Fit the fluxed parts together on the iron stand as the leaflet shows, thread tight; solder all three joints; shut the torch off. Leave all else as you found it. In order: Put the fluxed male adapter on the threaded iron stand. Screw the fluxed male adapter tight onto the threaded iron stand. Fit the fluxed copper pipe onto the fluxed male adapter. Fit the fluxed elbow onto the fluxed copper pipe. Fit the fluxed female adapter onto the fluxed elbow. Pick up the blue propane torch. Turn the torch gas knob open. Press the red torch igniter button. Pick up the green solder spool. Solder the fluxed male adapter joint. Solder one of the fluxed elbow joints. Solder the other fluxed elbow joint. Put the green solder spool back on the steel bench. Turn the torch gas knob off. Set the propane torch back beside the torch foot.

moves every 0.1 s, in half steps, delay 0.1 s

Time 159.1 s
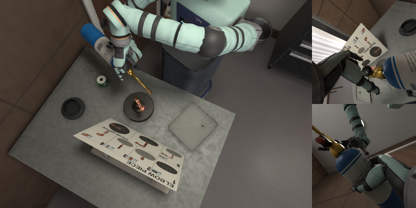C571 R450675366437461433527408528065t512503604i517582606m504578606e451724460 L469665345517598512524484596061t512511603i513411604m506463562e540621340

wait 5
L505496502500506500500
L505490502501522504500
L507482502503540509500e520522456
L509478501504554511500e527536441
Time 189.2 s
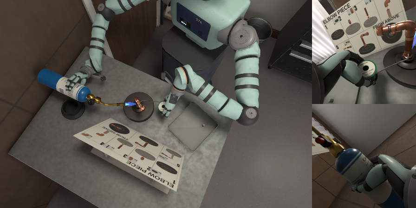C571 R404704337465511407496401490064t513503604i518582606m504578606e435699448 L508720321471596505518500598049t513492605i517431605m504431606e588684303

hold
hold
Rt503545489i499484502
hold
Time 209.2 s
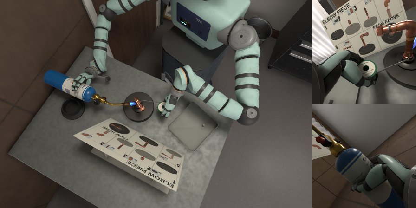C571 R409708338465511407496401490064t513503604i518582606m504578606e436702449 L507720321471596505518500598049t513493604i517432605m504431605e588684303

hold
hold
hold
hold
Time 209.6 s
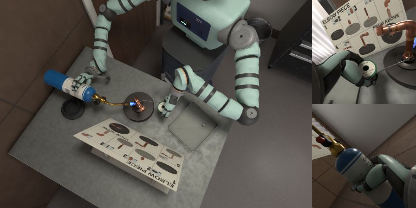C571 R409708338465511407496401490064t513503604i518582606m504578606e436702449 L507720321471596505518500598049t513493604i517432605m504431605e588684303

hold
hold
L502496499
hold
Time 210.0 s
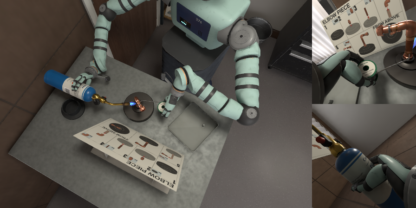C571 R409708338465511407496401490064t513503604i518582606m504578606e436702449 L507720321471596505518500598049t513493604i517432605m504431605e588684303

L502498499
hold
L502496499
hold
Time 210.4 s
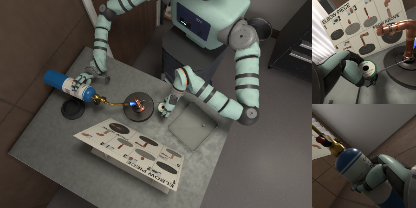C571 R409708338465511407496401490064t513503604i518582606m504578606e436702449 L507720320471596505518500598049t513493604i517432605m504431605e588684303

L502496499
hold
hold
hold
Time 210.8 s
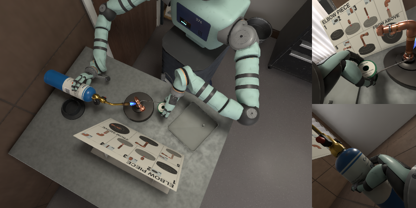C571 R409708338465511407496401490064t513503604i518582606m504578606e436702449 L507720320471596505518500598049t513493604i517432605m504431605e588684303

hold
hold
hold
L502496499
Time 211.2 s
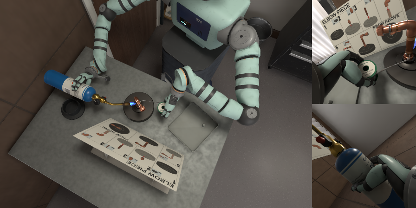C571 R409708338465511407496401490064t513503604i518582606m504578606e436702449 L507720320471596505518500598049t512493604i517432605m504431605e588684303

hold
hold
L502498499t510463490i499522495m499512498
hold
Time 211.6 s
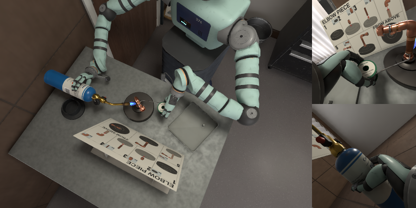C571 R409708338465511407496401490064t513503604i518582606m504578606e436702449 L507720320471595505518500598049t512493604i517432605m504431605e589684303

hold
hold
hold
hold
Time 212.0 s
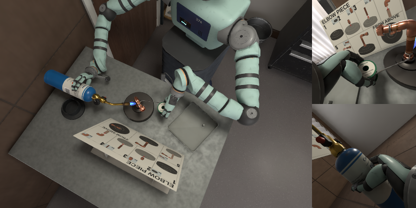C571 R409708338465511407496401490064t513503604i518582606m504578606e436702449 L507720320471596505518500598049t512493604i517432605m503431606e589684303

hold
hold
hold
hold
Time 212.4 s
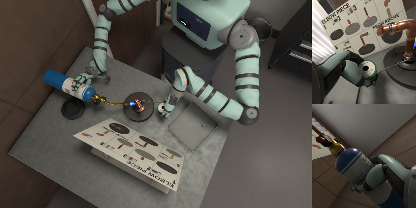C571 R409708338465511407496401490064t513503604i518582606m504578606e436702449 L507720320471596505518500598049t512493604i517432605m503431606e589684303

hold
hold
hold
hold
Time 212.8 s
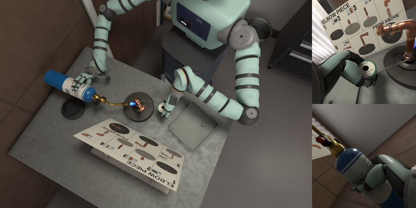C571 R409708338465511407496401490064t513503604i518582606m504578606e436702449 L507720320471596505518500598049t512493604i517432605m503431606e589684303

hold
hold
hold
hold
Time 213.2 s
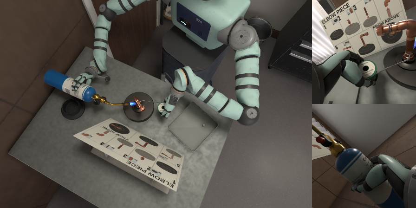C571 R409708338465511407496401490064t513503604i518582606m504578606e436702449 L507720320471596505518500598049t512493604i517432605m503431606e589684303

hold
hold
hold
hold
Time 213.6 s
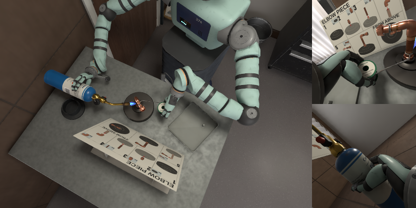C571 R409708338465511407496401490064t513503604i518582606m504578606e436702449 L507720320471596505518500598049t512493604i517432605m503431606e589684303

R503490501
R498472501
R494450500
R494442500
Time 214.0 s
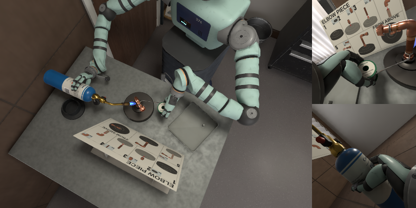C571 R409706338465511407496401490064t513503604i518582606m504578606e436701450 L507720320471596505518500598049t512493604i517432605m503431606e589684303

R497444499
R500450500e489476500
R505456502e490478502 L504496499
R510458503e494484502 L511494507
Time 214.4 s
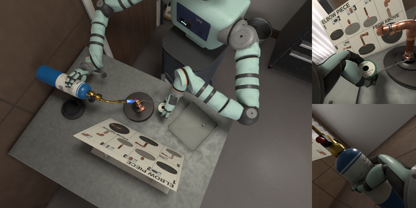C571 R407696337465511407496401490064t513503604i518582606m504578606e433696451 L507720320471596505518500598049t512493604i517432605m503431606e589684303

R510462503e496486501 L519488512
R508474504e497492499 L521476510
Re499498496 L518464504
L515452499t499464490i500523495m502509497
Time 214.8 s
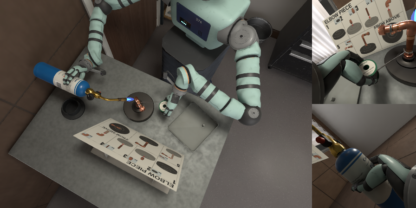C571 R408690337465511407496401490064t513503604i518582606m504578606e432694452 L510718321471595505517500598048t521492604i516431605m502433606e590682303

L511446494t496465491i501524495e505470496
L504450494
L499464496500498500500t494465491
R505492502 L497478499
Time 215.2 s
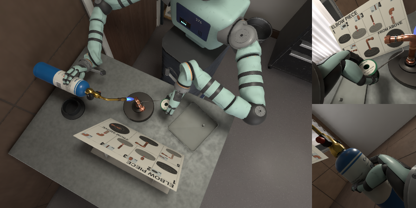C571 R408690337465511407496401490064t513503604i518582606m504578606e432694452 L511708320471595505517500599048t521492604i516431605m503433605e591675302

L501490502
hold
Lt498465491m501512498
hold
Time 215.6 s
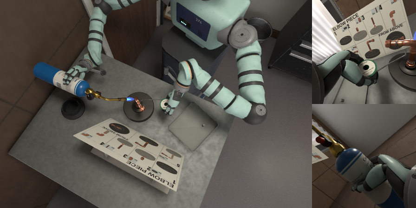C571 R408690337465511407496401490064t513503604i518582606m504578606e432694452 L510706320471596505516500599048t516492605i517431605m503431605e590673302

hold
hold
hold
hold
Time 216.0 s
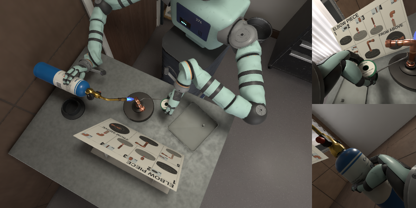C571 R408690337465511407496401490064t513503604i518582606m504578606e432694452 L511706320471596504516500599048t513492605i517431605m503431606e590673302

hold
hold
hold
hold
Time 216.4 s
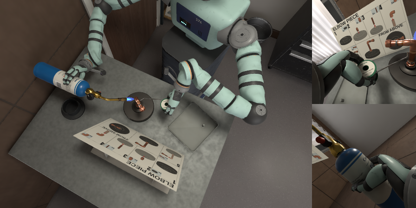C571 R408690337465511407496401490064t513503604i518582606m504578606e432694452 L511706320471596504516500599048t513492605i517431605m503431606e590674302

hold
hold
hold
hold
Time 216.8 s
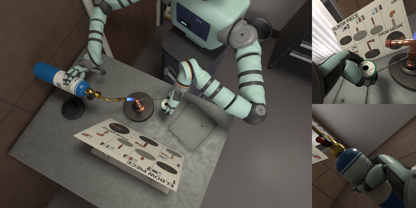C571 R408690337465511407496401490064t513503604i518582606m504578606e432694452 L511706320471596504516500599048t513492605i517431605m503431606e590674302

hold
hold
hold
hold
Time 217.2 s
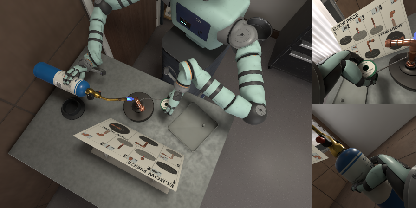C571 R408690337465511407496401490064t513503604i518582606m504578606e432694452 L511706320471596504516500599048t513492605i517431605m503431606e590674302

hold
hold
hold
hold
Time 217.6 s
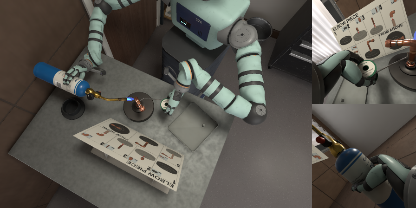C571 R408690337465511407496401490064t513503604i518582606m504578606e432694452 L511706320471596504516500599048t513492605i517431605m503431606e590674302

hold
hold
Lt500465491m502513497
hold
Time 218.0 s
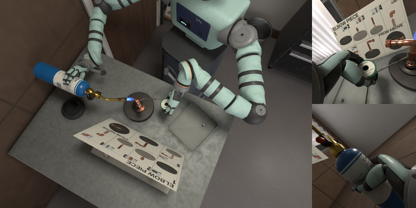C571 R408690337465511407496401490064t513503604i518582606m504578606e432694452 L511706320471596504516500599048t513492605i517431605m503431606e590674302

hold
hold
hold
Lt505465491
